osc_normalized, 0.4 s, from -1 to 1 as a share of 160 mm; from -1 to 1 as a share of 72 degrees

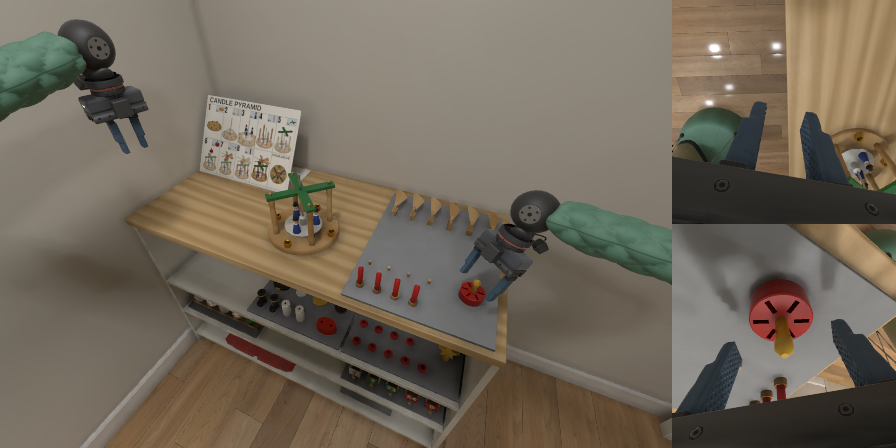R 668 -228 67, -18 29 -94, -85 -53 0, 80. L 716 630 320, 0 0 -100, 88 -47 0, 31. Base. Head 11 40. Camera 146 19 645, 75 15 -65, 19 -98 0

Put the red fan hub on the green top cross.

[-0.003, 0.003, -0.056, 0.000, 0.000, 0.000, -0.45, 0.000, 0.000, 0.000, 0.000, 0.000, 0.000, 0.43, 0.000, 0.000, 0.000, 0.000, 0.000]
